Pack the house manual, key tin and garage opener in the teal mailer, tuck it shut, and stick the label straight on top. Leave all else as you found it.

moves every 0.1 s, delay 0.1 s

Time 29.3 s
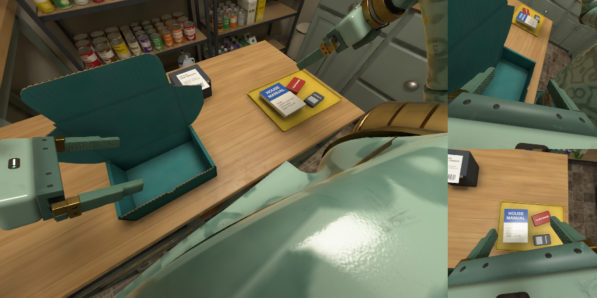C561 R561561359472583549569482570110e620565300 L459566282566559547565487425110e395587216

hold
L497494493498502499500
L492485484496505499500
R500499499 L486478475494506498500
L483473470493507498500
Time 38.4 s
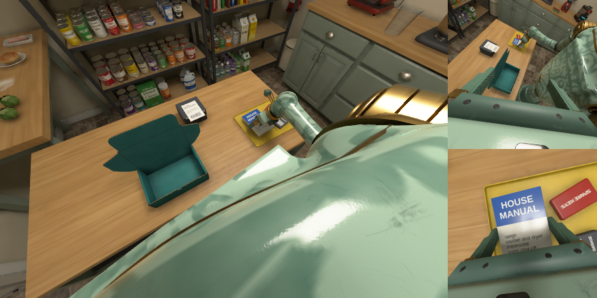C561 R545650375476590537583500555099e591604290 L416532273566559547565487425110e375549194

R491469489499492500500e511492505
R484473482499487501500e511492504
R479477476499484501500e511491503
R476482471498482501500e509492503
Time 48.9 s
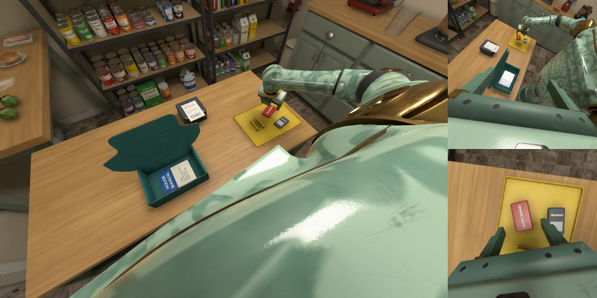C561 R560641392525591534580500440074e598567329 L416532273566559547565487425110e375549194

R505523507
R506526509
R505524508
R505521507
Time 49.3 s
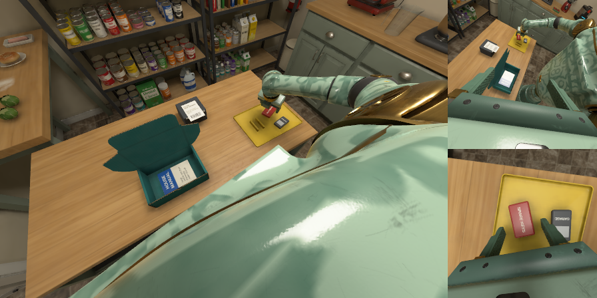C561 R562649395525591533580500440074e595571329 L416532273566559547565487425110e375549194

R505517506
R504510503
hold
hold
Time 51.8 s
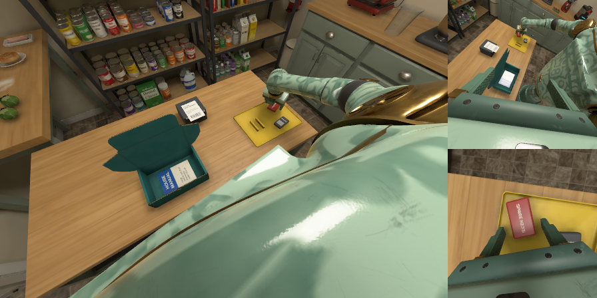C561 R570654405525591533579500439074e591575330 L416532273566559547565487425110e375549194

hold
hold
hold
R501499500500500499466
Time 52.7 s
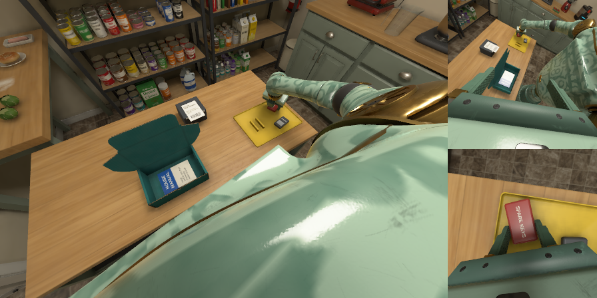C561 R571657406526591533579499439051e589576330 L416532273566559547565487425110e375549194

R498471499500499501500
R490466494498495502500
R481468487496489503500
R472473480494485503500
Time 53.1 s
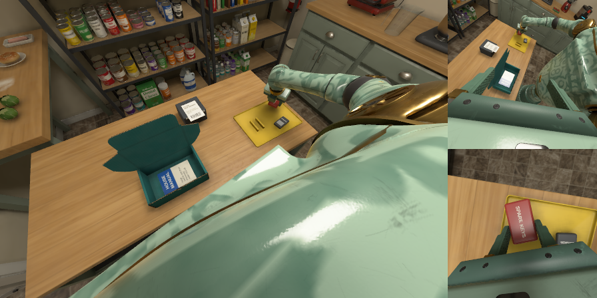C561 R569647405524591534582500442051e594571330 L416532273566559547565487425110e375549194

R467477475494483504500
R464481471494482505500
R463484467493482505500
R462486464493482505500
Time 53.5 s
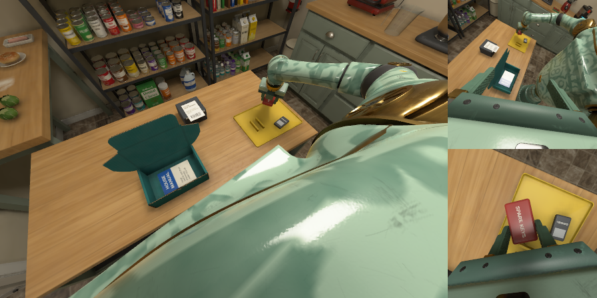C561 R555636394511595531593501464051e599563329 L416532273566559547565487425110e375549194

R462488460494482505500
R462490457495482505500
R462491455495483504500
R463492455495484503500
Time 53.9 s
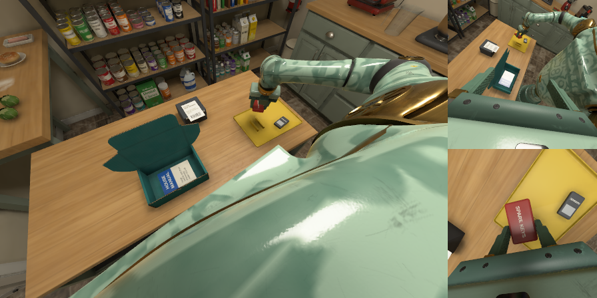C561 R539631378497597524599505490051e601560329 L416532273566559547565487425110e375549194

R463494455496485503500
R463495455497487503500
R463496455497488502500
R462497456498488501500
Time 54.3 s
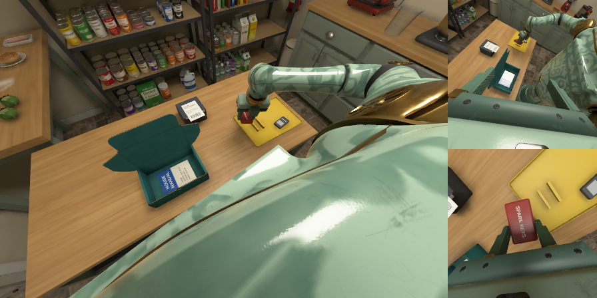C561 R521628356488598517599510513051e596566330 L416532273566559547565487425110e375549194

R461499457499489501500
R461501459500491501500
R461502460501492501500e463534501
R459502461502492501500
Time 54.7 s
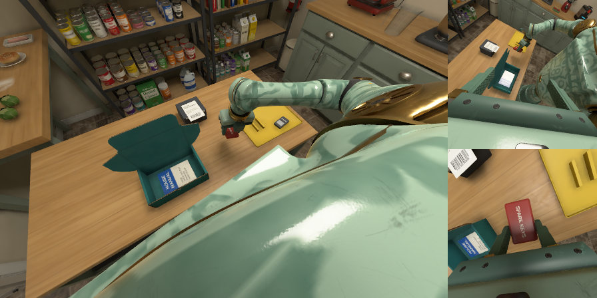C561 R504628338485598514595511528051e582580332 L416532273566559547565487425110e375549194

R458503464503493501500
R457503466504494501500
R456503467505494501500
R454504468506494501500e445524487
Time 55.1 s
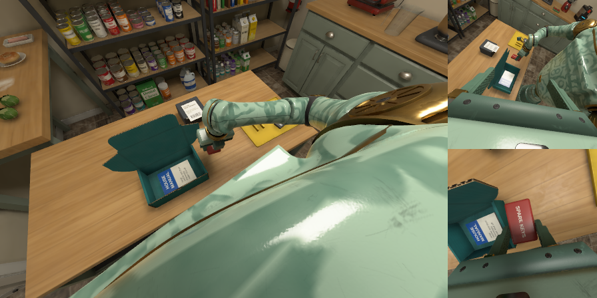C561 R485630322482597517592510538051e560592331 L416532273566559547565487425110e375549194

R454504470507495501500
R454504470507496501500
R454504470508496501500
R454504471508497501500
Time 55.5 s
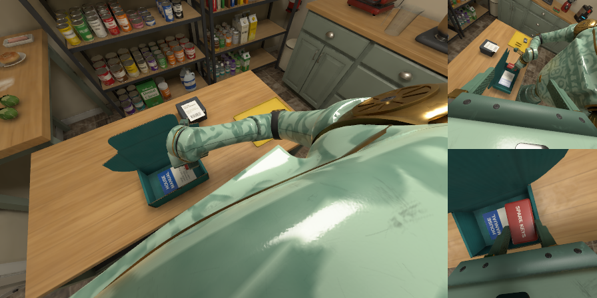C561 R467632310481595525589506545051e542598325 L416532273566559547565487425110e375549194

R456503471508497501500e452505472
R463502476506497501500
R472501482505498500500
R486500491
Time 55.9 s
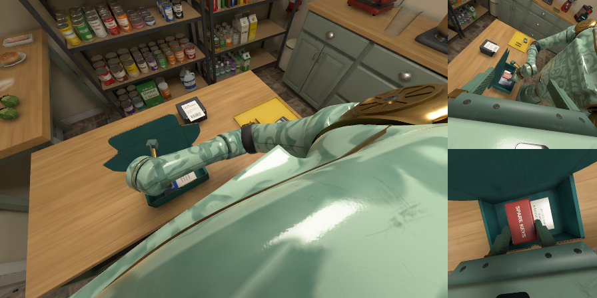C561 R447634298479591535587501550051e518599313 L416532273566559547565487425110e375549194

hold
R501500500
hold
hold
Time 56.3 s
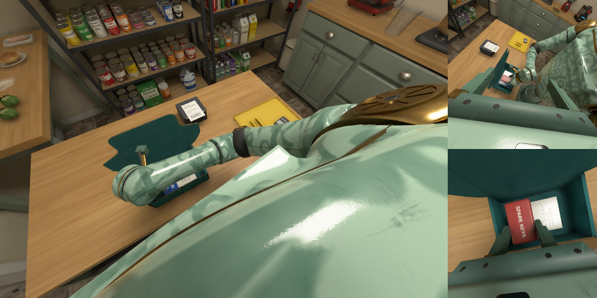C561 R444634296479591536587500550051e517599312 L416532273566559547565487425110e375549194

hold
R497511506
R493522510
R495528508
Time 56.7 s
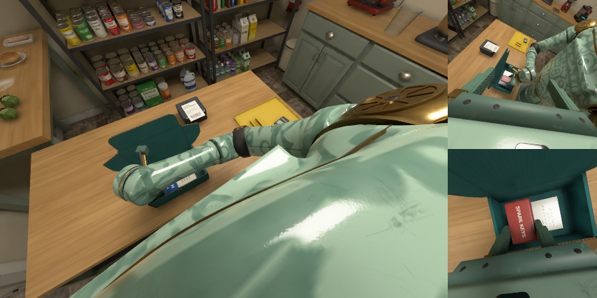C561 R443637298479591537587500550051e517598313 L416532273566559547565487425110e375549194

R498530503
R500528500
R501524500
R501518500
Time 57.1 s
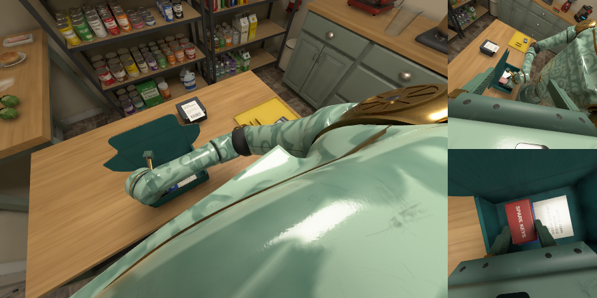C561 R442650299479591537587500550051e518599313 L416532273566559547565487425110e375549194

R501512500
R501506499
R500502500500500500510
hold
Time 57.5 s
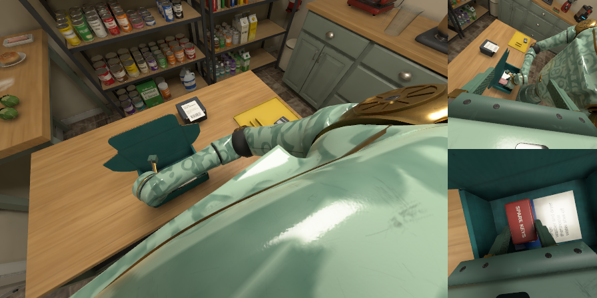C561 R442654299479591537587500550052e518600312 L416532273566559547565487425110e375549194

hold
hold
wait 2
R501483499
R501465500500501500506
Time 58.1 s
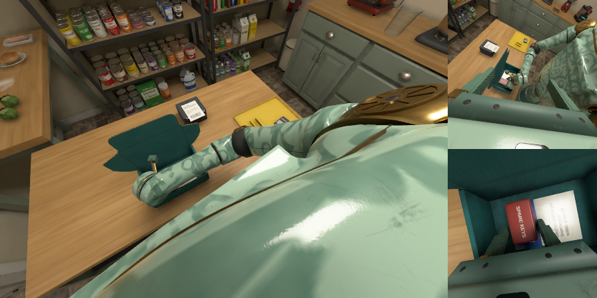C561 R442654299479591536587500550061e518599312 L416532273566559547565487425110e375549194

R502457501500502501500
R506455504500504501500
R516463510500510502500
R525474516499516503500
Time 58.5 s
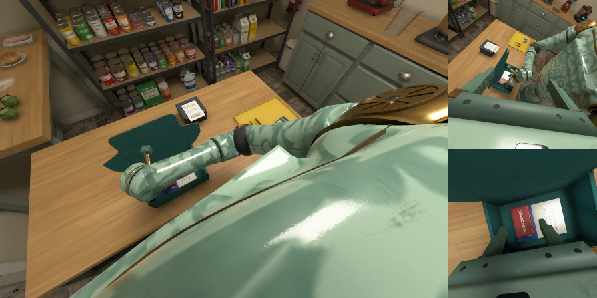C561 R445635300479591537589502546067e519600313 L416532273566559547565487425110e375549194

R533482522497519503500
R538486527496519503500e530508506
R542490531495518502500e534495524
R544492533494517502500e538479540
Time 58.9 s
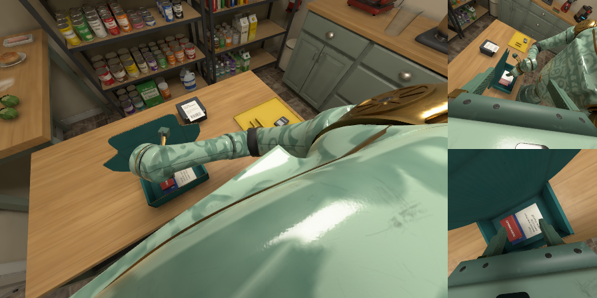C561 R457628309484591537597508524067e528602315 L416532273566559547565487425110e375549194

R546493534494516501500e542471544
R547495533494514500500e546475533
R548495532494514500500e550481520
R548496531494513499500e551483512
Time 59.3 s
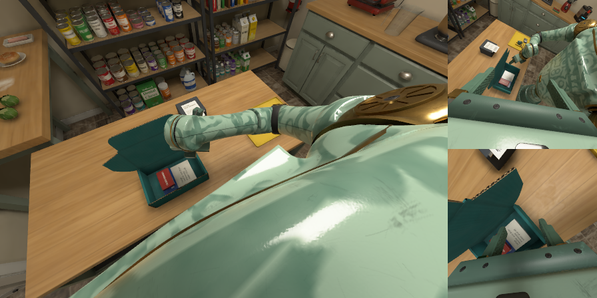C561 R476625322489594532599512500067e547593330 L416532273566559547565487425110e375549194

R548497531494512499500e551482507
R549498531495512499500e551480503
R548499530497512498500e547479499
R548501530498512497500
